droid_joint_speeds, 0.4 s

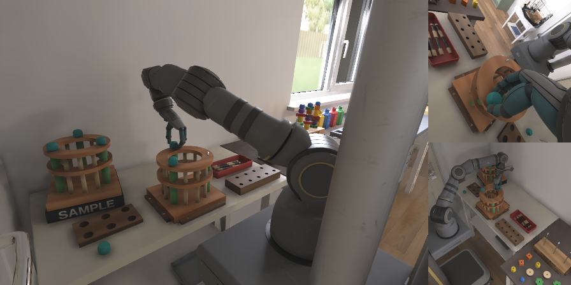R joints -36 61 -65 57 40 109 148, 520 35 171, 20 6 -98, -94 -27 -21, 24, tips 12 19 104, 20 56 105, 5 56 105. Torso joints 537. Base. Camera -122 392 442, 73 -60 -34, -62 -78 3

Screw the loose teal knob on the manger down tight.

[-0.47, -0.21, -0.08, 0.56, -0.53, -0.71, -1.58, 0.63, 0.001, -0.008, 0.000, 0.000, 0.008, 0.000, 0.000, 0.008, 0.000, 0.000, 0.000, 0.000, 0.000]
